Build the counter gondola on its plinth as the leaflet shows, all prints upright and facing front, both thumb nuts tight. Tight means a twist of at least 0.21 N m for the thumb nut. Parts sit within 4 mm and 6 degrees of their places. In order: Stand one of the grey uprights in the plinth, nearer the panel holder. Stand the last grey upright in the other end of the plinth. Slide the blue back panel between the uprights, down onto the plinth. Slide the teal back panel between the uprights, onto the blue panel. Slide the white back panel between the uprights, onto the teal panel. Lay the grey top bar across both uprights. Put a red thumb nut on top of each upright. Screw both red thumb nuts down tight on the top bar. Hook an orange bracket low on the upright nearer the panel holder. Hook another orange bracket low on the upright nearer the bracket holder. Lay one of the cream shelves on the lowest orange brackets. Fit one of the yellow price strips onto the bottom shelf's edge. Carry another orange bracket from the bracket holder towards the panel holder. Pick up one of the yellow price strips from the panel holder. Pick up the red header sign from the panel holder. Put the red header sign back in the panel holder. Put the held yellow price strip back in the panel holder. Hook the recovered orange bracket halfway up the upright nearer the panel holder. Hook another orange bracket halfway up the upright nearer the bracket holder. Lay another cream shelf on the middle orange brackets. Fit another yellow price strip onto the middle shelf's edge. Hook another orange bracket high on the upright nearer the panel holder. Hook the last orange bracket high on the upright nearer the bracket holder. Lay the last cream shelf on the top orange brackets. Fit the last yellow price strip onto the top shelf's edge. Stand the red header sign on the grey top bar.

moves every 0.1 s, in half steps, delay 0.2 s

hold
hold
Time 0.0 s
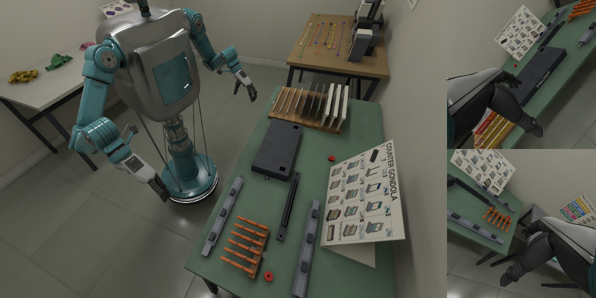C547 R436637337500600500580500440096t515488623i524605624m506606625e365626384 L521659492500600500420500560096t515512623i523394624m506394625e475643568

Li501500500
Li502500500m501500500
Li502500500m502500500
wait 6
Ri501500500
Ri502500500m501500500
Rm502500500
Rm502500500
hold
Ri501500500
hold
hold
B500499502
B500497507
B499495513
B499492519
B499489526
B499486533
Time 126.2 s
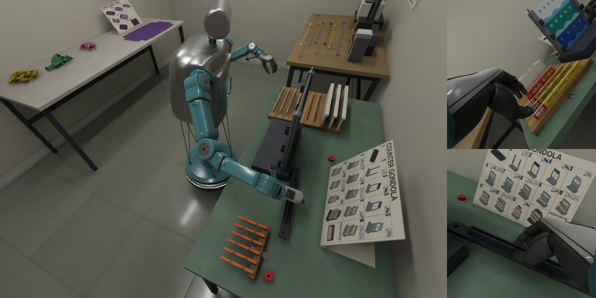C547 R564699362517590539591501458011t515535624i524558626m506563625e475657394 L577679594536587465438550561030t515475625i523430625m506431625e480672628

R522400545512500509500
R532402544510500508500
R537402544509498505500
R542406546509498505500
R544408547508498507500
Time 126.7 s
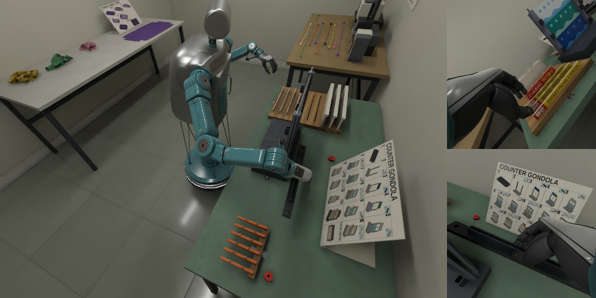C547 R569672373511587547590511458011t515535624i524558626m506563625e481649391 L577679594536587465438550561030t515475625i523430625m506430625e480672628

R546408548507498505500
R548408548505498504500
R547410550505498504500
R547410552504498506500
R546412554504498506500
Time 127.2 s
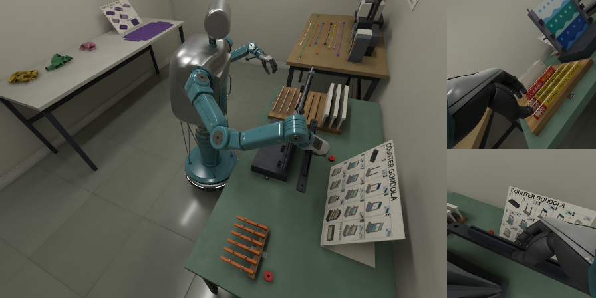C547 R580647386506585553590519460011t515535624i524558626m506563625e500637394 L577679594536587465438550561030t515475625i523430625m506430625e480672628

R545412556502498505500
R544412558502498505500
R539412560502498507500
R533414566502498507500
R526416572501498509500
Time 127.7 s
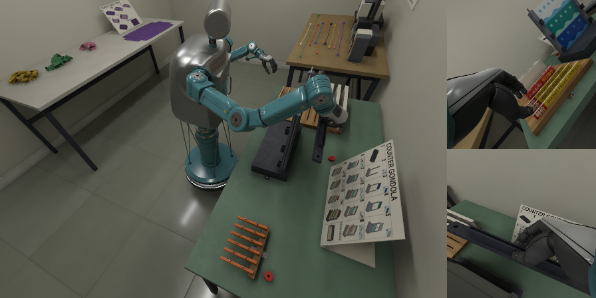C547 R592624401500583555589525462011t515535624i524558626m506563625e517618404 L577679594536587465438550561030t515475625i523430625m506430625e480672628

R514422576500500511500
R501426582500500511500t502515495i498490496m500491496
R480440580499500513500
R464454576498500512500e501482509
R456474565498502510500e486494482
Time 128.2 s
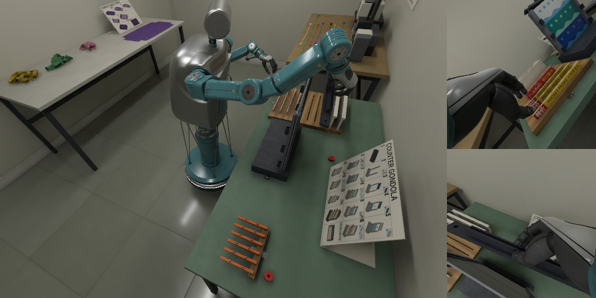C547 R595603422491583556587534463011t515535624i524558625m506563625e524601417 L577679594536587465438550561030t515475625i523430625m506430625e480672628

R453490551498502510500e473496468
R461512534499500508500e474506467
R474526522500500506500e480520473
R488530510e485518477
R495524502
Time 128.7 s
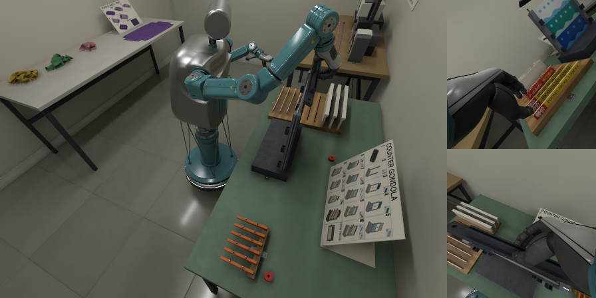C547 R584600436485583553583540461011t515534624i524558625m506563625e520602411 L577679594536587465438550561030t515475625i523430625m506431625e480672628

R499512497
hold
hold
R500500500502500501500
hold
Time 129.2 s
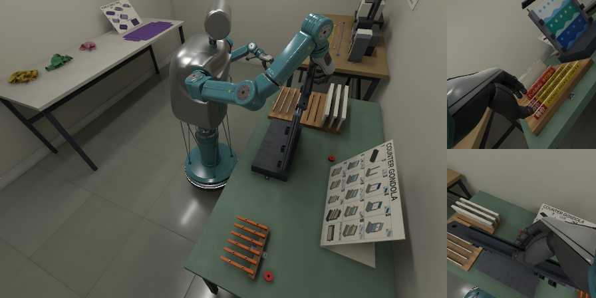C547 R583604436484583554583541461011t515534624i524558625m506563625e518604408 L577679594536587465438550561030t515475625i523430625m506430625e480673629

hold
R502498501496502499500
R502502501494504498500e491494495
R502508501493506497500e488496491
R500512500493506495500e484500485
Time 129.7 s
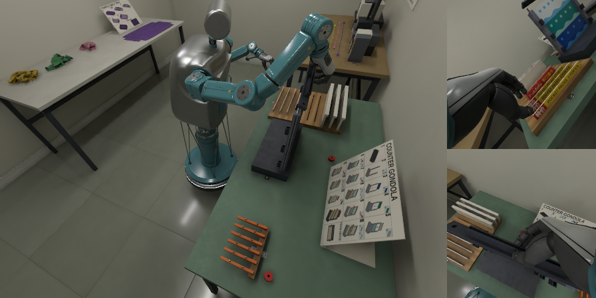C547 R583604437485583553582540460011t515534624i524558625m506563625e518604408 L577679594536587465438550561030t515475625i523430625m506431625e480673628

R499516502e490508488
R497516501500502500500e488504487
R492508503e487500489
R488504504499500497500e487502489
R490502505497500492500e484504485
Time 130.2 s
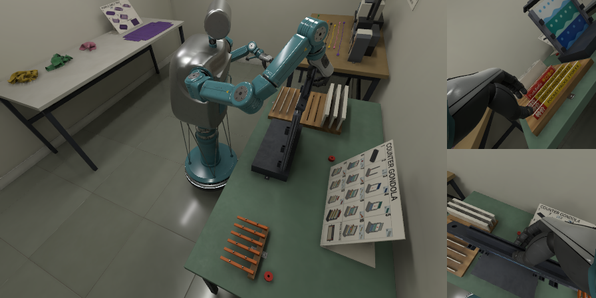C547 R583608437488585551582537456011t515534624i524558625m506563625e515605404 L577679594536587465438550561030t515475625i523430625m506431625e480673628

R495502502494500489500
R497500501494500489500
R495496502494500487500
R493498502494500487500
R495498502494500487500
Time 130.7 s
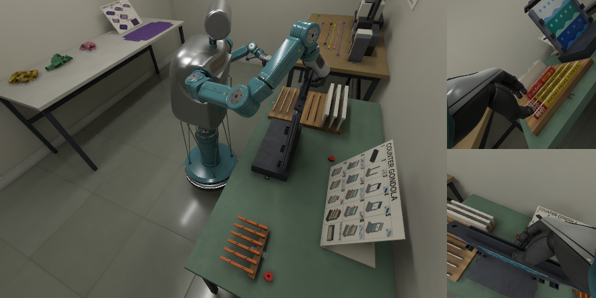C547 R581609438497588546585527454011t515534624i524558625m506563625e511606401 L577679594536587465438550561030t515475625i523430625m506430625e480673629

R497500503494500487500
R495500502494500487500
R496500500494500489500
R495500502494500489500
R495500502494500487500
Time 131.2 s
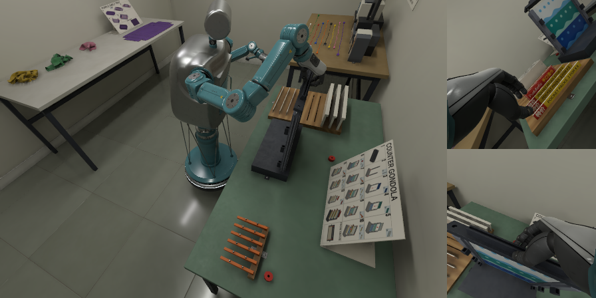C547 R580609438508591541587514453011t515534624i524558625m506563625e508608398 L577679594536587465438550561030t515475625i523430625m506431625e480673629

R495500502494500487500
R495500502494500487500
R497500501494500487500
R497502501496500488500t503515495m499490495
R497504501495500490500
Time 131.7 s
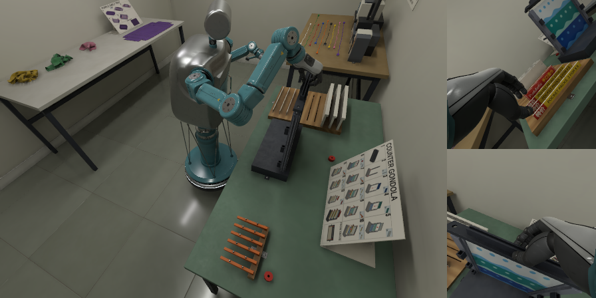C547 R580609438519591536588501453011t515534624i524558625m506563625e504611395 L577679594536587465438550561030t515475625i523430625m506431625e480673628

R500508500
R503512499499500497500
hold
hold
hold
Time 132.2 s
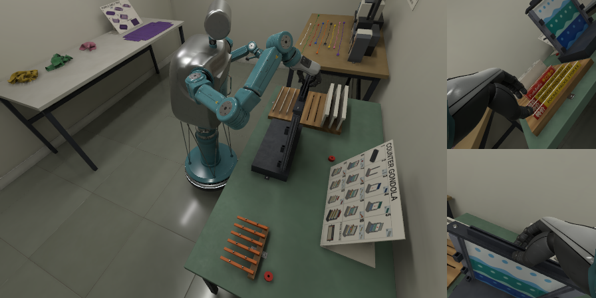C547 R580612438524591534588495453011t515534624i524558625m506563625e502613394 L577679594536587465438550561030t515475625i523430625m506430625e480673629

R500504500
R500508500
R500510500
R500506500
R500504500
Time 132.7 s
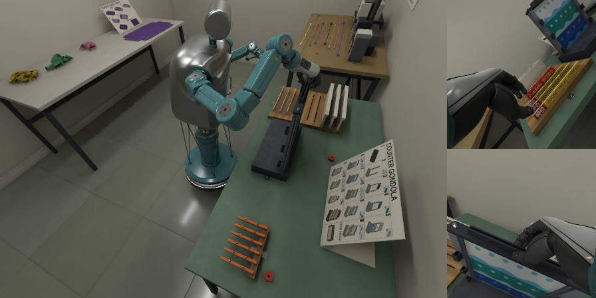C547 R580613438524591535588495453011t515534624i524558625m506563625e502614393 L577679594536587465438550561030t515475625i523430625m506430625e480673629

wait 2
Rt501508498i499495498m500495498
Rt500501500i500500501m500500501
Rt500499500i500501500m500501500
Rt500498500i500501500m500502500
Rt500497500i500502499m500503500
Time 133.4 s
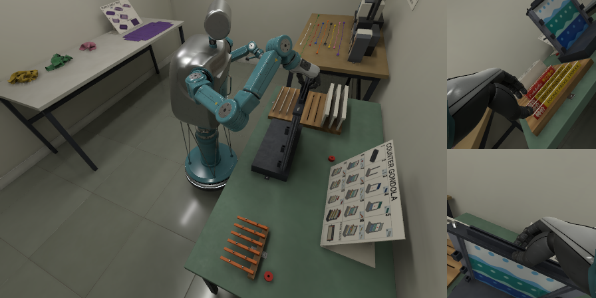C547 R580613438524591534588495453013t515533624i525559626m506564625e502614393 L577679594536587465438550561030t515475625i523430625m506430625e480673629

R500502500t500497500i500503500m500503500
Rt500491500i500509500m500506500
Rt500493500i499508500m500504500
Ri499506500m500502500
hold
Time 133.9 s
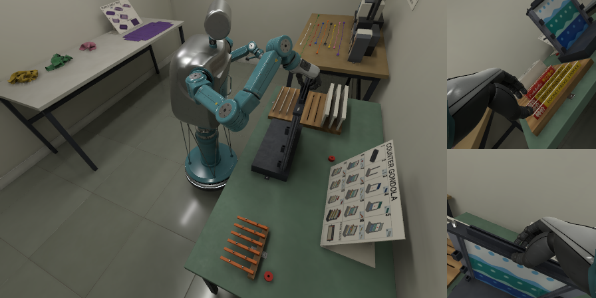C547 R580614438524591534588495453025t515527624i525565626m506569625e502614393 L577679594536587465438550561030t515475625i523430625m506431625e480673629

R500494500
R500484500
R500466500
R500446500
R500432500
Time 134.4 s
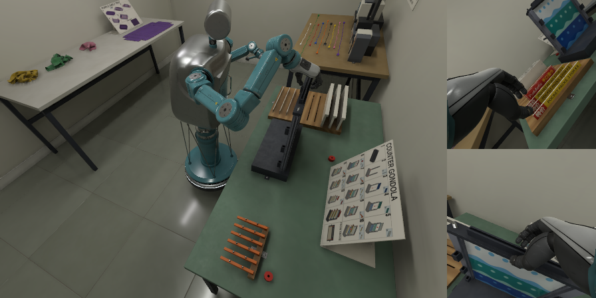C547 R580611438524591534588495453030t515524624i524569626m506570625e503612394 L577679594536587465438550561030t515475625i523430625m506430625e480673629

R499424502e517450522
R499428502
R498442499498500499500
R500458500
R502472501
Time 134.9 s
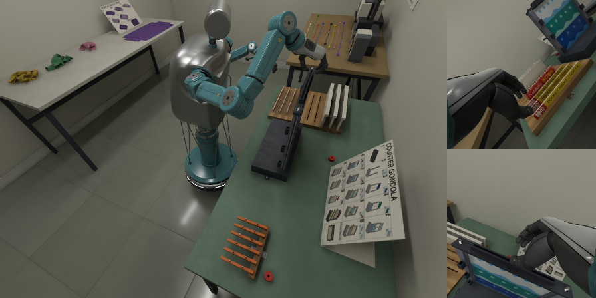C547 R580592438524591534588495453030t515524624i524569626m506570625e507601399 L577679594536587465438550561030t515475625i523430625m506431625e480672628

R500484500
hold
hold
hold
B500501498
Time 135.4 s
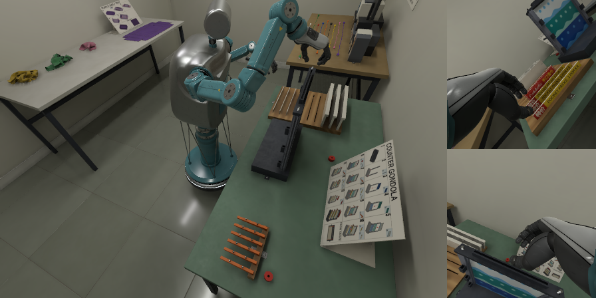C547 R580588438524591534588495453030t515524624i524569626m506570625e508599401 L577679594536587465438550561030t515475625i523430625m506430625e480672628

B501503492
B502505485
B503507476
B504509468
B505512461
B505514454
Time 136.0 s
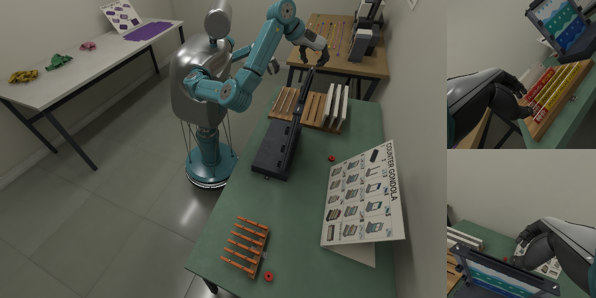C547 R576588433526591532585494448030t515524624i524569626m506570625e501599400 L583679589534587463442550564030t515475625i523430625m506431625e490672629

B506516447
B507517441
B508519436
B509520432
B509521428
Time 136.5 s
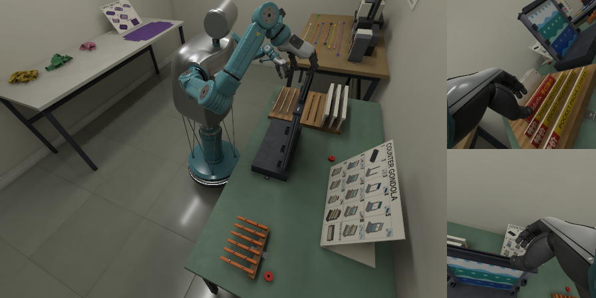C547 R560588417533591526571494430030t515524624i524569626m506570625e480599401 L601679567524587456458550576030t515475625i523430625m506430625e518672627

B510522424
B510523422
B510524421
B510524420
B511523420
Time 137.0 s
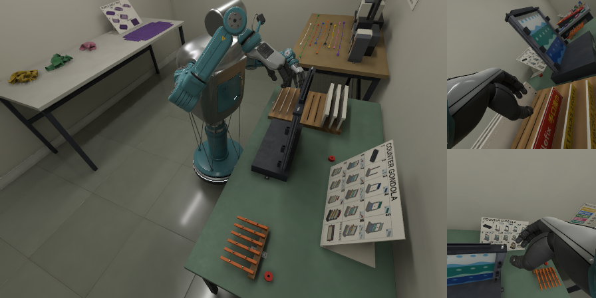C547 R536588402538591516550494414030t515524624i524569626m506570625e452599410 L616679536512587452479550584030t515475625i523430625m506431625e555672615

B511523421
B510523423
B509522426
B509520429
B508519433
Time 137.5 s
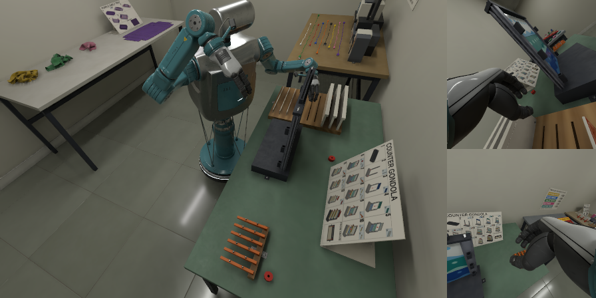C547 R506588394541591504521494402030t515524624i524569626m506570625e428599427 L622679498497587450506550587030t515475625i523430625m506430625e588672591

B507518439
B507517445
B506515450
B505513457
B504511464
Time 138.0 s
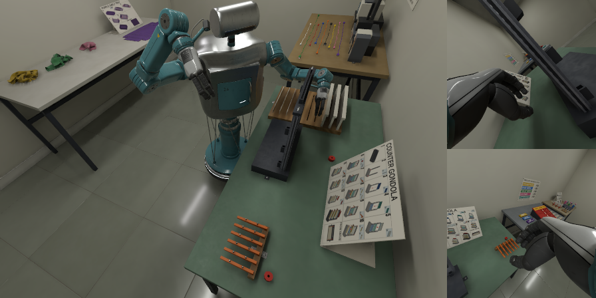C547 R481588395541591494497494400030t515524624i524569626m506570625e414599444 L618679468485587453527550583030t515475625i523430625m506430625e607672568

B503508472
B502506480
B502504488
hold
hold
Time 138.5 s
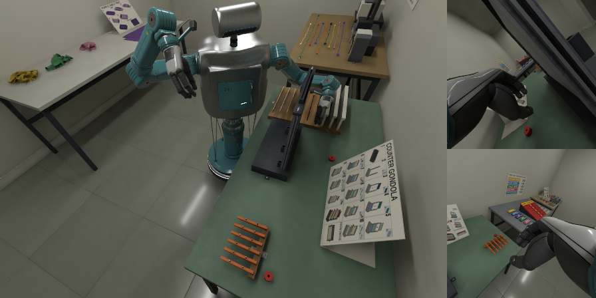C547 R469588397540591489486494401030t515524624i524569626m506570625e409599452 L614679454480587455536550579030t515475625i523430625m506430625e613672556

hold
hold
hold
L505504493503502499500t500503500i500498500m500497500
L510510485506506496500t500508500i500493500m500493500
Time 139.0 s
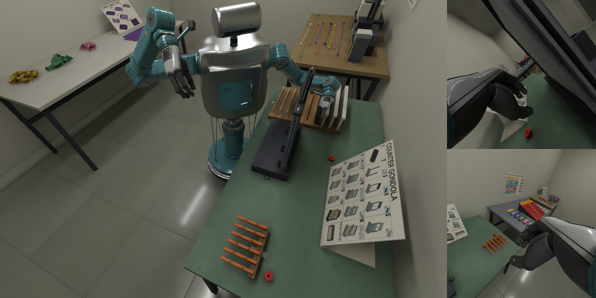C547 R469588397540591489486494401030t515524624i524569626m506570625e409599452 L614679453479587455536550579030t515475625i523430625m506431625e613672556

L518518470510514491500
L523526455513518488500
L530530445516522487500
L534532440517526483500
L535534436518526481500
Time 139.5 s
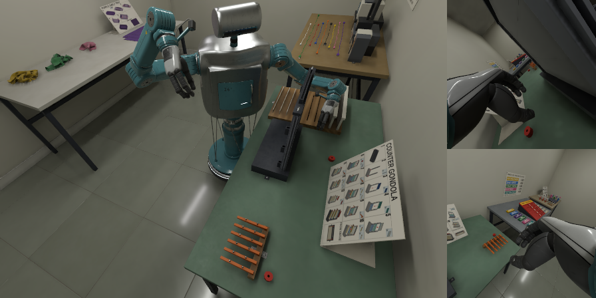C547 R469588397540591489486494401030t515524624i524569626m506570625e409599452 L618684446481591464548541578044t515483625i523424625m506424625e625667544

L535536436520524482500
L535540441519524484500
L533544446517524483500
L527552452517524483500
L519556460515522484500
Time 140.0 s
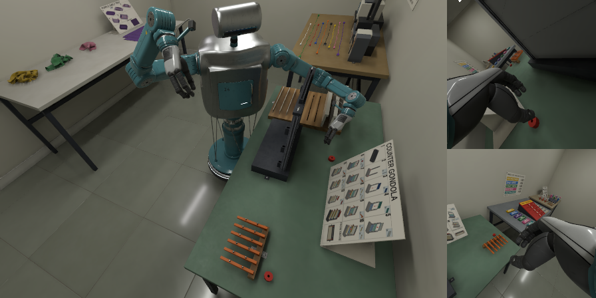C547 R469588397540591489486494401030t515524624i524569626m506570625e409599452 L629696430490599487572516567045t515483625i523423625m506424625e635656517

L514552469513518488500
L510542478511514489500
L506528485507510492500
L504518491504506495500
L501508496501502496500
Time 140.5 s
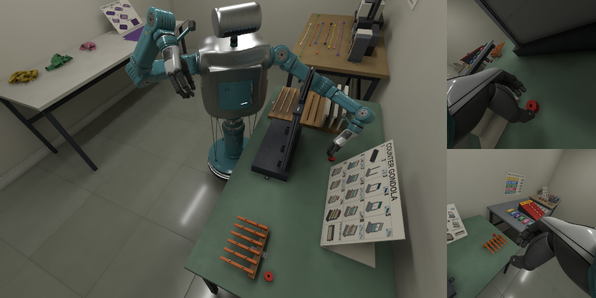C547 R469588397540591489486494401030t515524624i524569626m506570625e409599452 L633707423498600499582502557045t515483625i523423625m506424625e630657498

hold
hold
hold
hold
L501508498500498500500
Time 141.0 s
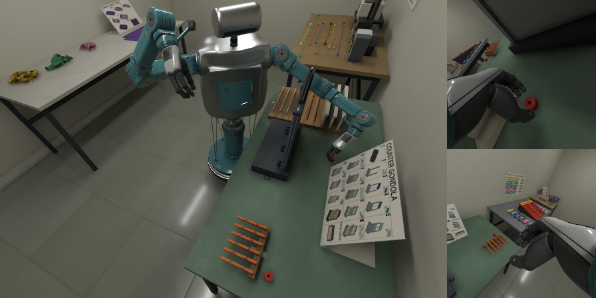C547 R469588397540591489486495401030t515524624i524569626m506570625e409599452 L634709422500600500583500555045t515483625i523423625m506424625e629657497

L499516497500496500500
L498524499500494500500
L498528499
L498524499
L498516499
L500508500
